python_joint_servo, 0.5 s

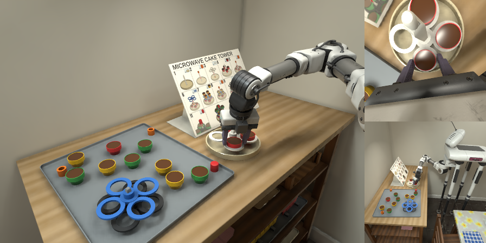R joints 54 95 -91 139 -100 93 121, 597 50 54, 21 -15 -96, -60 -80 -1, 58. Torso joints 633. Base. Camera 179 615 482, 69 -56 -46, -65 -76 -4
arm.servo_j([0.944, 1.663, -1.584, 2.418, -1.750, 1.626, 2.115])
arm.gripper.move(0.058)
torso.move(0.633)
base.move(0.000, 0.000, 0.000)

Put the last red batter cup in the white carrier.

arm.servo_j([0.926, 1.689, -1.519, 2.393, -1.686, 1.647, 2.087])
arm.gripper.move(0.061)
